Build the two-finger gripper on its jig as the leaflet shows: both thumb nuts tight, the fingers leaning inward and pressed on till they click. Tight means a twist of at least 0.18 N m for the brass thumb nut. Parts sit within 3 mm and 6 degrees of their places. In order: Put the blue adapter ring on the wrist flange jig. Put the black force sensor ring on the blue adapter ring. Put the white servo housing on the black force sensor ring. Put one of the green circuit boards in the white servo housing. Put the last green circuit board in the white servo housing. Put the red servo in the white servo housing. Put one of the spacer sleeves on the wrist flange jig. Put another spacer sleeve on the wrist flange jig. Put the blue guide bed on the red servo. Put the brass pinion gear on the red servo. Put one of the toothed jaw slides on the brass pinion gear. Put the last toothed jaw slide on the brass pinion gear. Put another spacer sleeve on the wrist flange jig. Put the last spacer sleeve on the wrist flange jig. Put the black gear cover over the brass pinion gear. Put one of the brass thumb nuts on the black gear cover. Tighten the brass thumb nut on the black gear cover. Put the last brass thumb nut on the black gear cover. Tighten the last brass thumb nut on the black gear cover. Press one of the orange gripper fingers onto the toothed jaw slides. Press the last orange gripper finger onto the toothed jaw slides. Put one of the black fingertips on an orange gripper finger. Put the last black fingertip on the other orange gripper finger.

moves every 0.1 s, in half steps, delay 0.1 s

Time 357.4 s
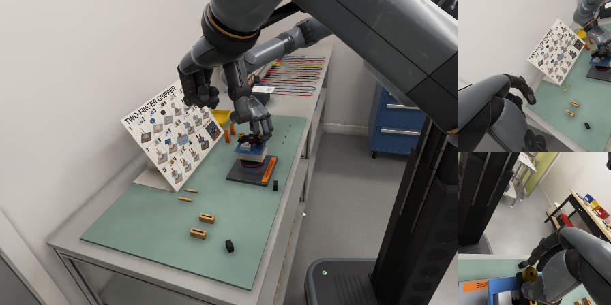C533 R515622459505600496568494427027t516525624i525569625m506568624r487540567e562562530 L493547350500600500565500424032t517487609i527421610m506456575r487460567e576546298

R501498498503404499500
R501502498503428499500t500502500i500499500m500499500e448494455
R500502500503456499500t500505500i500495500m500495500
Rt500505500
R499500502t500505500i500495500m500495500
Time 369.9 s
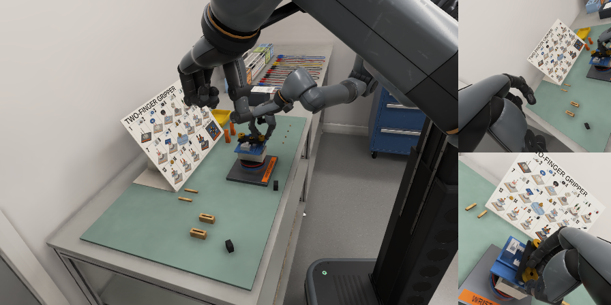C533 R516624460493600501411493545015t514529623i525562624m506559624r486543557e611600501 L493547350499600500565500424032t517487609i527421610m506456575r487460567e576546298

hold
R498498495500514500500
R498498495500528500500
R498500495500530500500t511526491i499486495
R498498495499524502500
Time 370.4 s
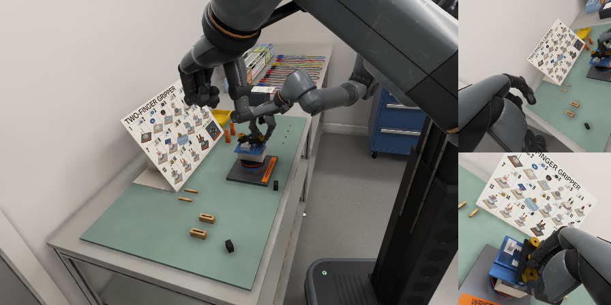C533 R516624460493600502417493556014t513530623i525562625m506559623r486543557e610601497 L493547350499600500565500424032t517487609i527421610m506456575r487460567e576546298

R498498495499514502500
Rt513526490i499485494m500493496
hold
hold
Rt510520494i499488496m500495498
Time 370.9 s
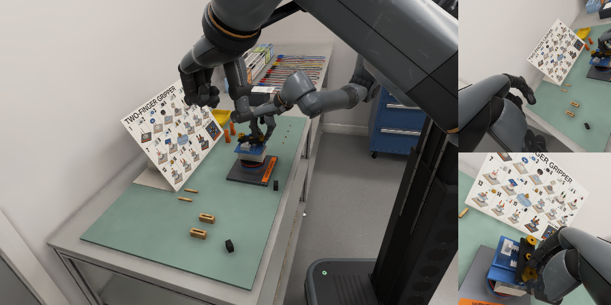C533 R516624460493600502422493562014t514530623i525563624m506557623r486543557e610602493 L493547350499600500565500424032t517487609i527421610m506456575r487460567e576546298

Rt503507499i500496499m500498500
Rt500499500i500501500m500501500
Rt500499500m500501500
Rt501499500i500502500m500502500
Rt501498500i500502500m500502500
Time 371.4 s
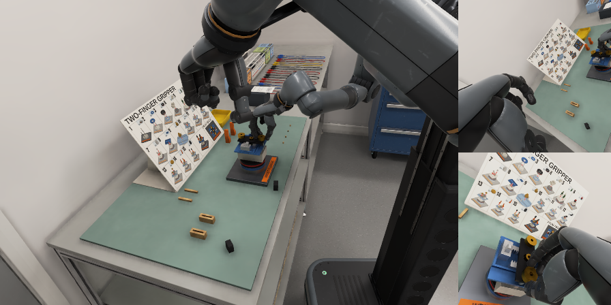C533 R516623460493600502422493563018t513527623i525564625m506559624r486543557e610602493 L493547350499600500565500424032t517487609i527421610m506456575r487460567e576546298

R497500496t501496500i500504500m500506500r500499501
Rt503497500m500507500r500499505
Rt503498500m500508500r500499505
Rt502500500m500503501r500499506
R502500501500496500500t501501500r500499505
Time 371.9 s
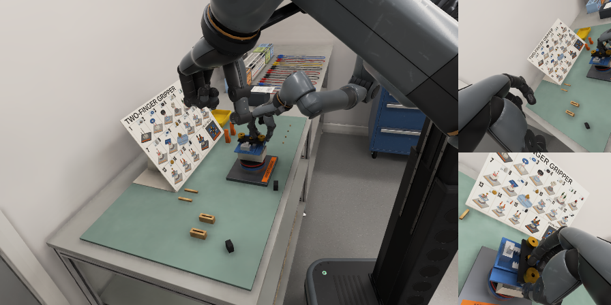C533 R515623459493600502422493562029t516524623i525569625m506569624r487541561e609602493 L493547349500600500565501424032t517487609i527421610m506456575r487460567e576546298

R500498500500480500500r500499504e502492528
R500496500500462500500
R501496503500438500500
R501498503500418500500
R501500503500412500500e509442609
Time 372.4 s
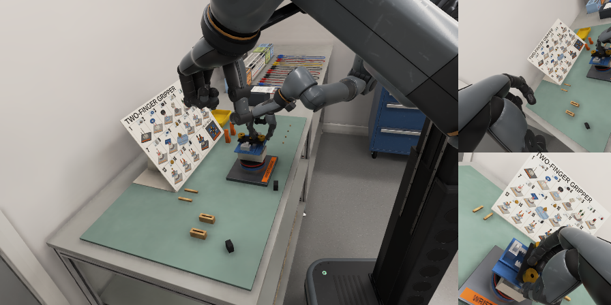C533 R515623459493600500403493522027t517525623i525569625m506569625r487540566e613597509 L493547349500600500565501424032t517487609i527421610m506456575r487460567e576546298

R499500502498414499500
R499500502498428499500
R498502499497448501500t500502500i500497500m500497500
R498502499497472501500t500504500i500495500m500495500
Ri499495500m500495500
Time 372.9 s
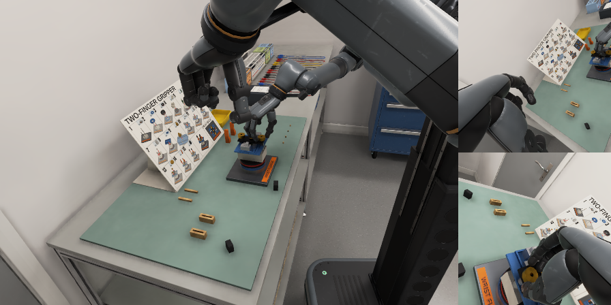C533 R515623459494600496406493467025t517525623i525567625m506567625r487540566e610584527 L493547350500600500565500424032t517487609i527421610m506456575r487460567e576546298

Rt500499500i499494500m500495500
R500500500i499494500m500495500
Ri500499500m500495500
Rm500494500
Rt501505500i500495499m500498499
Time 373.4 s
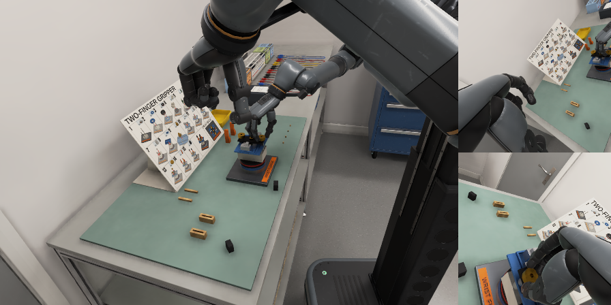C533 R515623459494600495406493466020t517524623i525562625m506559625r487540566e610583528 L493547350500600500565500424032t517487609i527421610m506456575r487460567e576546298

Rt501515497i499490497m500495497r500500498
Rt502521494i499488496m500492495r500500497
R502500501500504500500i499488496r500500497
R503500499500522500500i499487496m500491496r500500497
R503500499502540501500r500500497
R503500499502544501500t504520494m500490495r500500497
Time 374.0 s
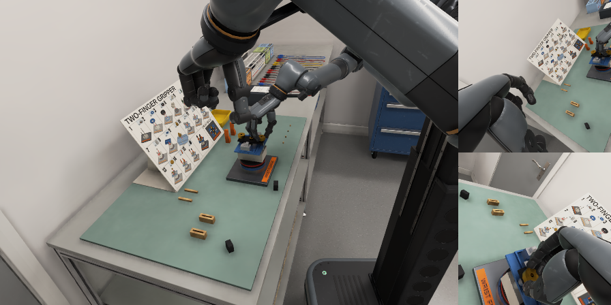C533 R515623459494600496403493477016t515527623i525561625m506559625r487540562e611585526 L493547350500600500565500424032t517487609i527421610m506456575r487460567e576546298

R502500501500542500500t506523493i499486495m500488494r500500497
R502500501500534500500t508526492i499485495m500486494
R502500501501526498500t509527491i499485494m500485493r500501498e495518473
R502500501501516498500t511527491
Rm500484492r500501499
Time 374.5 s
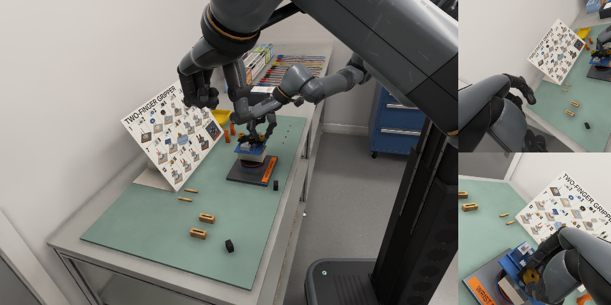C533 R515623459493600498400493507016t511527623i525559625m506560625r487541558e613593514 L493547349500600500565500424032t517487609i527421610m506456575r487460567e576546298

hold
Rt512528491i499486495r500501499
R502500501500504500500
R502500501500516500500
R502500501500526500500
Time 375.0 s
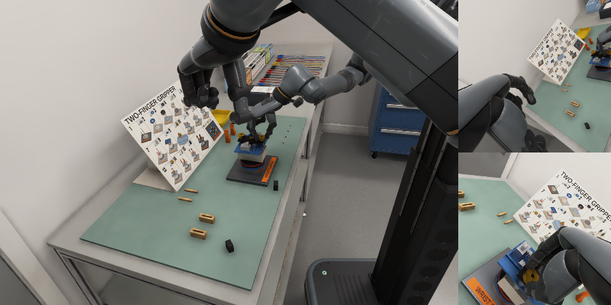C533 R515623459493600498401493510016t512527623i525559625m506560625r487542557e613594513 L493547350500600500565500424032t517487609i527421610m506456575r487460567e576546298

R503500499500528500500t512528490i499485494r500501499
R503500499500524500500
R503500499500516500500
hold
hold
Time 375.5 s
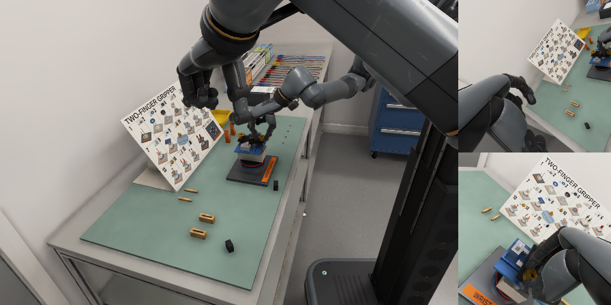C533 R515623459493600500404493529015t518528623i525560625m506559625r486543556e613598506 L493547349500600500565500424032t517487609i527421610m506456575r487460567e576546298

R502500501500514500500
R503500499500528500500t505526491i499484494m500486493
R503500499500530500500
R502500501500524500500
R504500502500514500500
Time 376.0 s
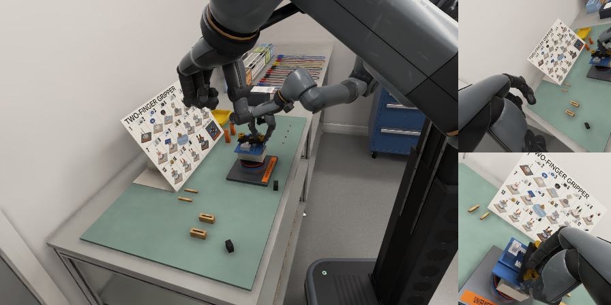C533 R515623459493600501411493546015t516528623i525559625m506560625r486543556e612600499 L493547349500600500565500424032t517487609i527421610m506456575r487460567e576546298

R504500502
hold
hold
R504500502501516498500
R504500502501528498500e485510471
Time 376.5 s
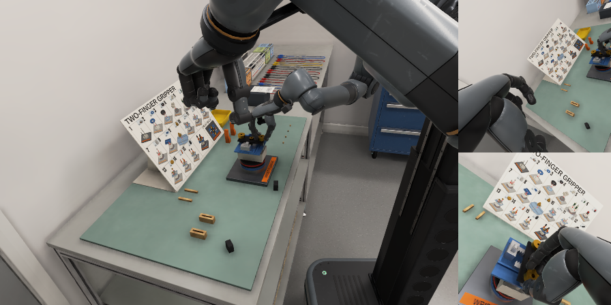C533 R515623459493600501414493551015t516528623i525559625m506560625r486543556e611601497 L493547350500600500565500424032t517487609i527421610m506456575r487460567e576546298

R504500502500530500500
R504500502500524500500
R504500502500516500500
hold
hold
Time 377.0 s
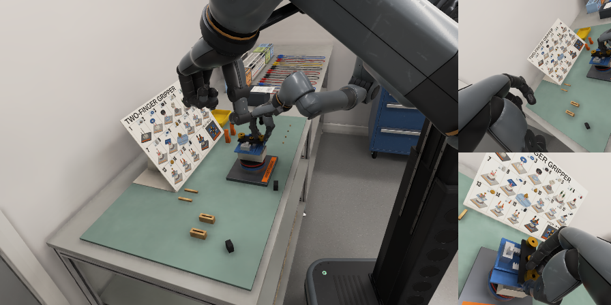C533 R515623459493600502424493565015t515528623i525559625m506561625r486543556e609603492 L493547349500600500565500424032t517487609i527421610m506456575r487460567e576546298

Rt506520494i499489496m500487494
Rt502507499i500496499m500495499
Rt500499500i500501500m500501500
Rt500499500i500501500m500501500
Rt501498500i500502500m500501500
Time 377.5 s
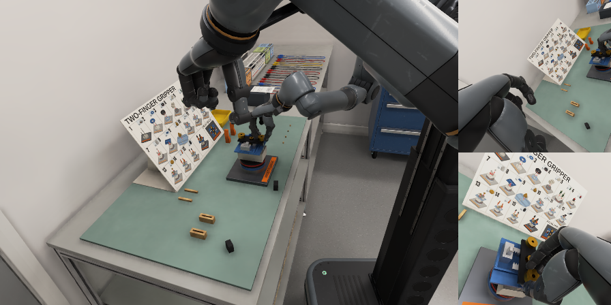C533 R515623459493600502424493565019t515526623i525561625m506563626r486543556e609603491 L493547349500600500565500424032t517487609i527421610m506456575r487460567e576546298

Rt501498500i500501500m500501500
Rt501495500i501506499m500506499r500499502
Rt501497500i501508499m500506499r500498506
Rt501500500i501507499m500504499r500497506
Rt500502500i500502500r500498506
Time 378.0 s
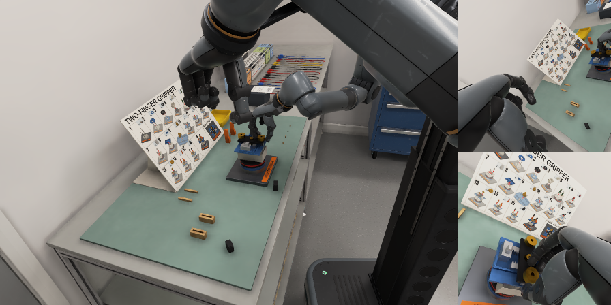C533 R516623459493600502425493565030t516523623i526570625m506569625r487541561e609603491 L493547350500600500565500424032t517487609i527421610m506456575r487460567e576546298

R500500500500496500500t500502500i500499500r500499505
R500498500500480500500i500498500
R500494500500458500500
R501496503500434500500e520472583
R500500504500418500500r500500501
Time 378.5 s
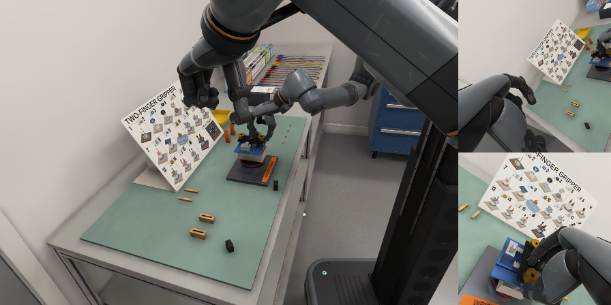C533 R515623459493600501408493540028t517524623i526569625m506569624r487540566e612599502 L493547349500600500565501424032t517487609i527421610m506456575r487460567e576546298

R500500504500410500500
R501498503500410500500
R500500500497426501500e489436592
R498502499497446501500t500502500i500497500m500497500
R498502499498470499500t500504500i500495500m500495500
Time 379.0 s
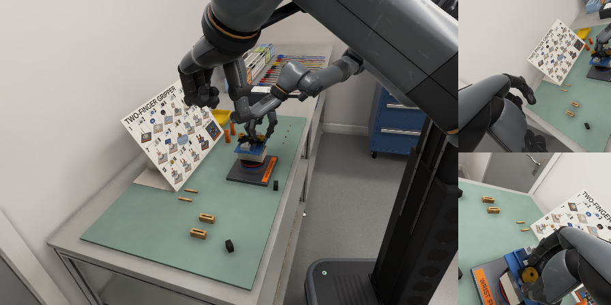C533 R516623459494600496405493470027t517525623i525568625m506568624r487540567e610584527 L493547350499600500565501424032t517487609i527421610m506456575r487460567e576546298

Rt500504500i500495500m500495500
Rt500499500i500495500m500495500
Ri500495500m500495500
Ri500499500m500495500
Rt501506499i500497499m500498499
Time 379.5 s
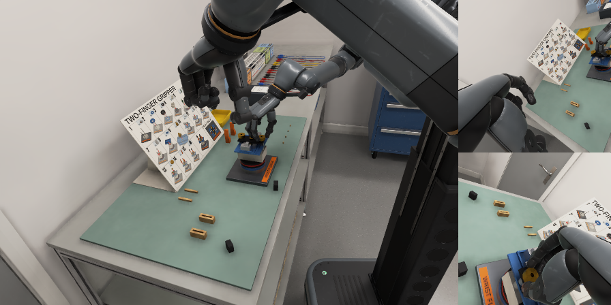C533 R515623459495600496406493466021t516525623i525562625m506561625r487540567e610583528 L493547349500600500565501424032t517487609i527421610m506456575r487460567e576546298

Rt502517496i499492497m500494496r500500498
Rt502521495i499491497m500493496r500500497
Rt502519495r500500497
R500500500499504502500i499490497m500492497r500500497
R500500500500522500500r500500497
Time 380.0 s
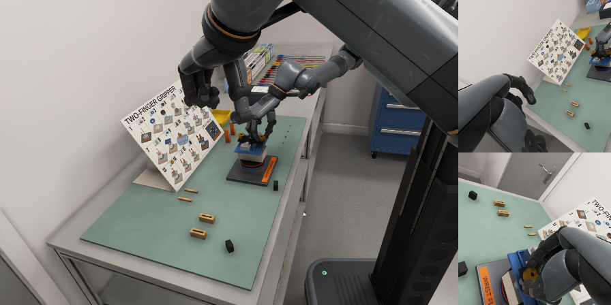C533 R516623459494600495406493467016t517528623i525562625m506561624r487540563e610584528 L493547350499600500565500424032t517487609i527421610m506456575r487460567e576546298

R500500500500540500500t502518495r500500497
R500500500502544501500
R500500500502542501500t504520494i499489496m500491496r500500497
R499500502500534500500t506522493i499488496m500490495
R501500503500524500500t508525491i499487495m500488494r500501498
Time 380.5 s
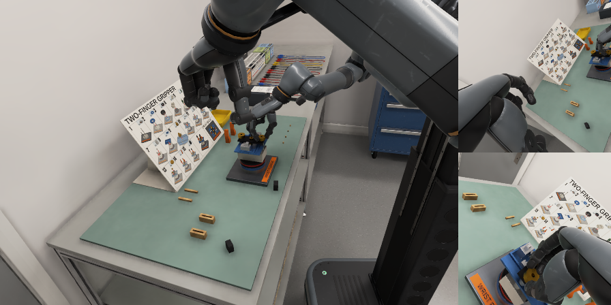C533 R516623459493600498400493500016t512528623i525561624m506561624r487540559e613592517 L493547349500600500565501424032t517487609i527421610m506456575r487460567e576546298

R501500503500514500500t509526491
Ri499486495m500489495r500501499
Rt510525491r500501499
hold
R500500500500504500500
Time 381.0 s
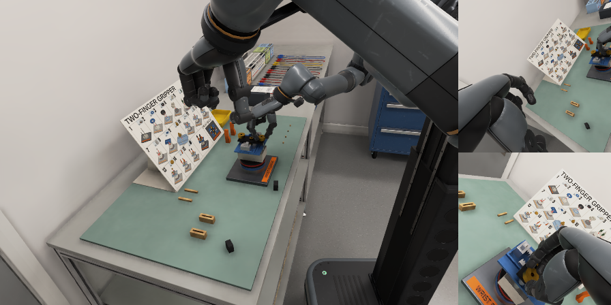C533 R516623459493600498401493508015t513529623i525561625m506560624r487541557e614594513 L493547350500600500565500424032t517487609i527421610m506456575r487460567e576546298

R500500500500514500500r500501499
R501500498500526500500
R501500498500528500500
R501500498500524500500
R499500497500514500500t511525491
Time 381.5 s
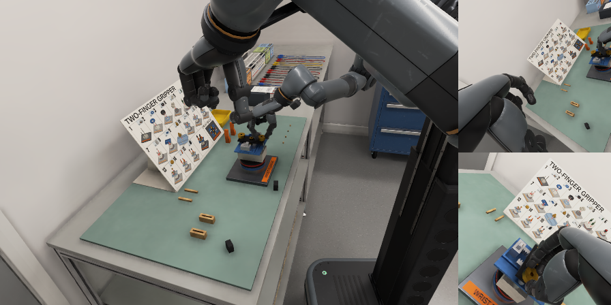C533 R516624459493600499404493526014t512530623i525562625m506560624r486543556e614598506 L493547350500600500565500424032t517487609i527421610m506456575r487460567e576546298

hold
hold
hold
R500498496500516500500t512525491i499485494m500491496
R500498496500528500500
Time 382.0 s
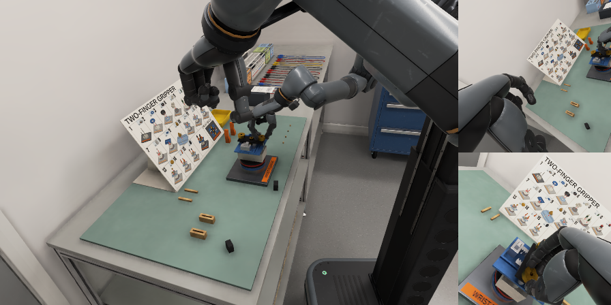C533 R516623460493600500406493533014t513530623i525562625m506558623r486543556e613599504 L493547350499600500565500424032t517487609i527421610m506456575r487460567e576546298

R498500495500528500500e487512467
R498500495500524500500
R498498495500514500500t514526491i499484494m500494498
hold
hold
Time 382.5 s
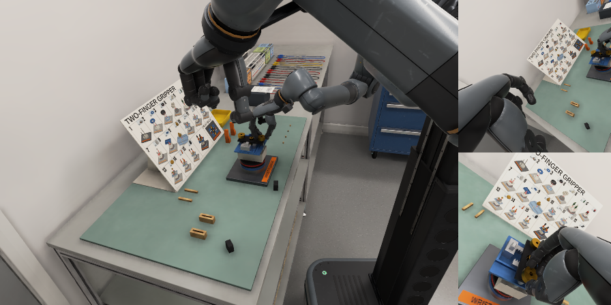C533 R516624460493600502412493547014t512530623i525562625m506557623r486543556e612600499 L493547350499600500565500424032t517487609i527421610m506456575r487460567e576546298

Rt508513496i499491497m500497498
R498500495t499500500i500499500m500500499
Rt500499500i500501500m500501500
Rt501499500i500502500m500502500
Rt502498500i500502500m500502500
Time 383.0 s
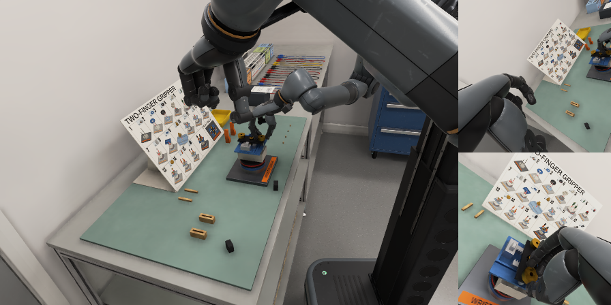C533 R516624460493600502412493548017t511528623i525564625m506559623r486543556e612601499 L493547350500600500565500424032t517487609i527421610m506456575r487460567e576546298

Rt501498500i500503500m500503500
Rt503496501i500505500m500508501r500499504
Rt504497501i500503500m500510501r500499505
Rt503499501m500508501r500500506
Rt502501500m500502500r500499505
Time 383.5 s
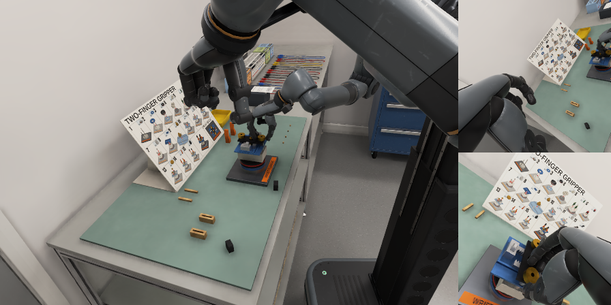C533 R515624459493600501412493548029t515523624i525569625m506570624r487542561e612601498 L493547349500600500565501424032t517487609i527421610m506456575r487460567e576546298

R502498501500488500500m500499500r500499505
R502494501500466500500
R499496502500436500500
R498498504500408500500e507442614
R500500504498406499500
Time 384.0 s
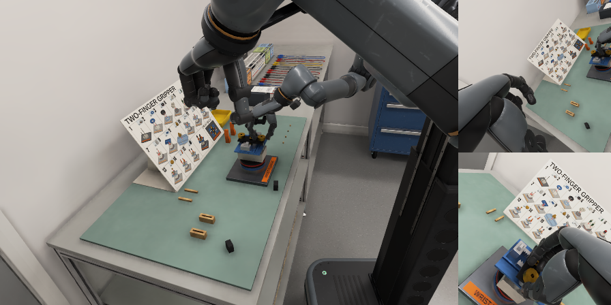C533 R515623459493600499400493504028t516525624i525569625m506569624r487541566e613594514 L493547349499600500565501424032t517487609i527421610m506456575r487460567e576546298

R501502503497424501500
R500502500497452501500t501505500i499494500m500495500
R499500497500478500500
Rt500502500i499494499m500495500
R500500500t500499500i499493500m500495500
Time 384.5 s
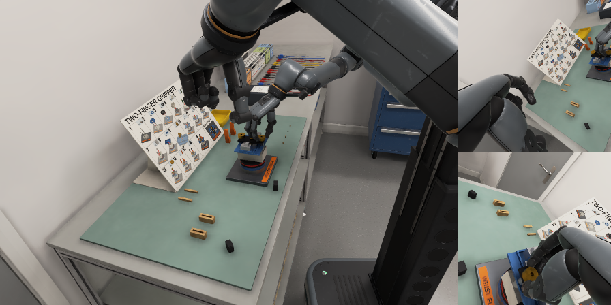C533 R516623459494600496406493466021t516526624i525563625m506564624r487541566e610584527 L493547350500600500565501424032t517487609i527421610m506456575r487460567e576546298

Ri500499500m500495500
Rt501503500i500499500m500499500
Rt501514497i500495498m500497498r500500499
R502500501t502523493i499489496m500493496r500500497
Rm500492496
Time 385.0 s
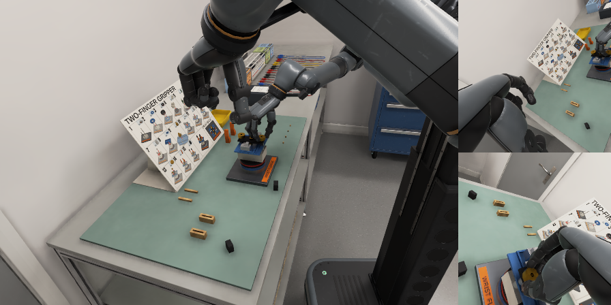C533 R516623459494600496406493466017t517528624i525562625m506562624r487541565e611584527 L493547350500600500565501424032t517487609i527421610m506456575r487460567e576546298

Ri499488496m500491496r500500497
R500500500500512500500t501519494r500500497
R500498500500532500500
R500498500500544500500r500500497
R500500500500544500500
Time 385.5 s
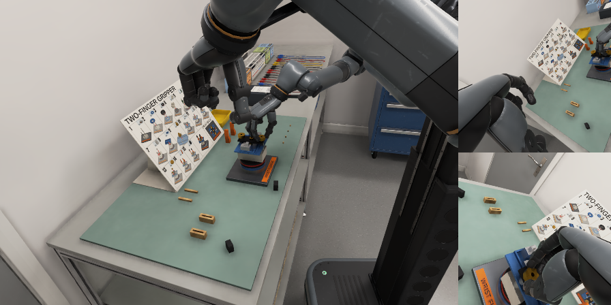C533 R516623459494600497402493481016t515528623i525561625m506561624r487541561e612587523 L493547350500600500565500424032t517487609i527421610m506456575r487460567e576546298

R499500502500538500500t505519494r500501497
R499498502500530500500t507522494i499488496m500490496
R501500503500518500500t508525492i499487495m500488495r500501498
R500500504500508500500t509527490i499487495m500487494r500501499
hold
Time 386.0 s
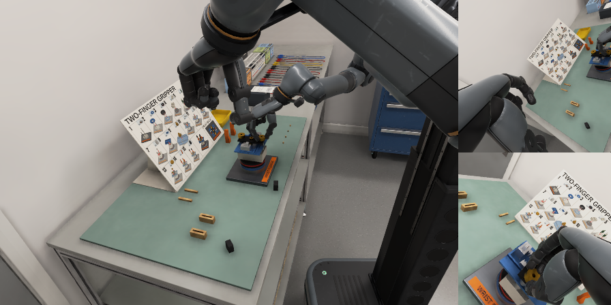C533 R516623458493600498401493508015t512529623i525560624m506562624r487542557e614594512 L493547349500600500565501424032t517487609i527421610m506456575r487460567e576546298

Rt510527490
Ri499486495
R500500504502508501500
R500500504502522501500e496512480
R500500504500530500500
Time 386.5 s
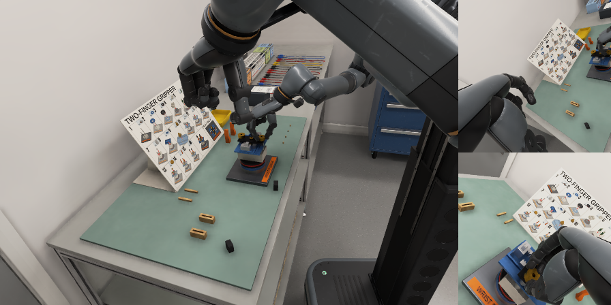C533 R516623458493600499401493512015t513529623i525560625m506562624r486542557e614595511 L493547349500600500565501424032t517487609i527421610m506456575r487460567e576546298

R500500504500528500500t511527491m500486494
R502500505500520500500
hold
R501500507
Rt513527490i499487495
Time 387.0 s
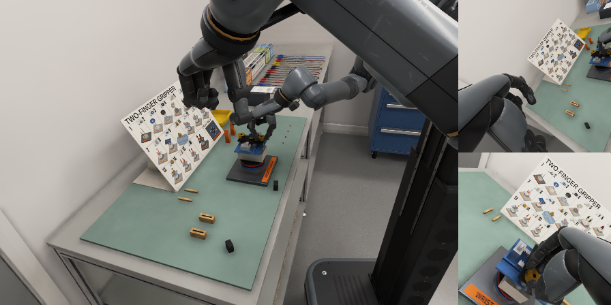C533 R515623458493600499404493528016t512529623i525559625m506562625r486542557e613598505 L493547349500600500565501424032t517487609i527421610m506456575r487460567e576546298

hold
Rt507514497i499493498m500492497
Rt499500500i500499500m500499500
Rt499499500i500501500m500501500
Rt500499500i500501500m500502500
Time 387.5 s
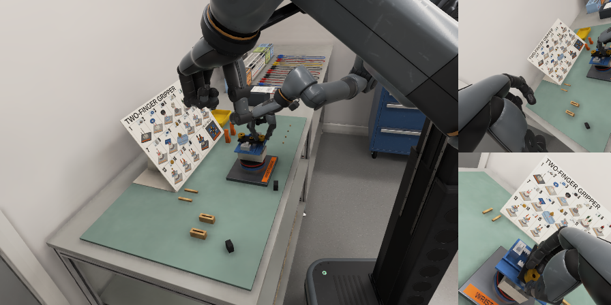C533 R515623458492600499404493528018t512527624i525561625m506563625r486542557e613598505 L493547349500600500565501424032t517487609i527421610m506456575r487460567e576546298

Rt500499499i500501499m500503499
Rt500498500i500501500m500503500
Rt502496500i501506499m500504500r500499504
Rt503498500i501507499r500498506
Rt503500500i500505499r500498506
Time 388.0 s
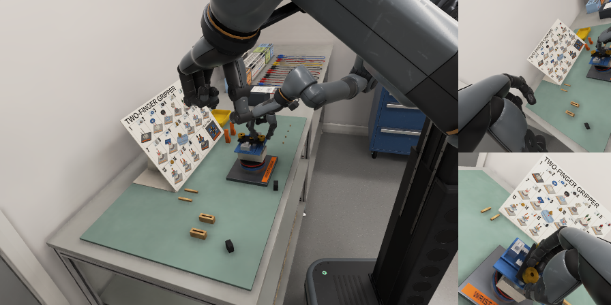C533 R516623459493600500405493529027t514524623i525566625m506567625r487542559e614598505 L493547350500600500565500424032t517487609i527421610m506456575r487460567e576546298

Ri500501500r500499505
R500486500t501500500i500500501m500501500r500500504
R500464500500498500500t501500500
R484452506500484500500m500501500
R459454516501460498500
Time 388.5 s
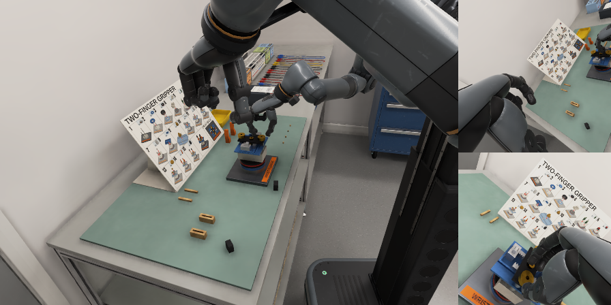C533 R514617459493600499403493524029t516524623i526570625m506569625r487540566e611598506 L493547349499600500565501424032t517487609i527421610m506456575r487460567e576546298

R437472525500442500500
R425496530500438500500e451462570
R436516527500450500500
R465532517499472502500
R488540506499486502500
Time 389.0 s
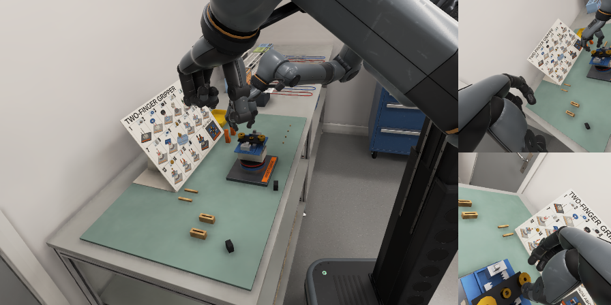C533 R499617465494600497402493479029t516524623i526570625m506569625r487540566e600591519 L493547350500600500565500424032t517487609i527421610m506456575r487460567e576546298

R500538500
R503528499
R500514500
hold
hold
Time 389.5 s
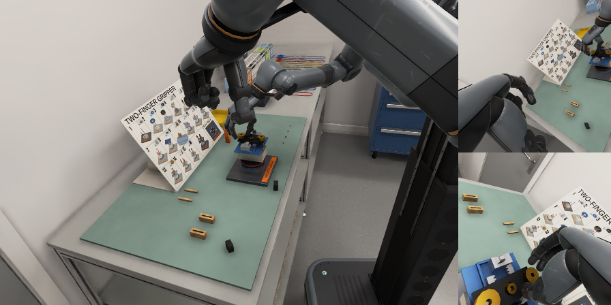C533 R499623465494600497403493477029t516524623i526570625m506569625r487540566e602591519 L493547350499600500565501424032t517487609i527421610m506456575r487460567e576546298

hold
Rt500501500i500499500m500499500
hold
Rt500504500i499494500m500495500
Rt500504500i499494500m500495500
